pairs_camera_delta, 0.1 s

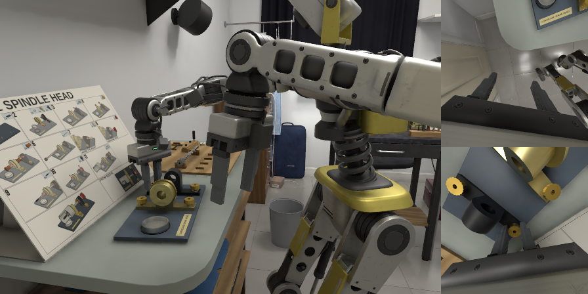R -189 103 894, 2 97 26, -66 21 -72, 24. L 21 67 513, -12 96 24, 60 -12 79, 72. Base. Camera 1229, -2 -97 -26

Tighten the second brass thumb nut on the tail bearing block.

R: position x=+1 y=+0 z=+1 rotation rx=+0.7 ry=+29.0 rz=+7.8 grip=-8 | L: position x=+0 y=+0 z=+0 | base forward=+0 left=+0 turn_left=+0.0
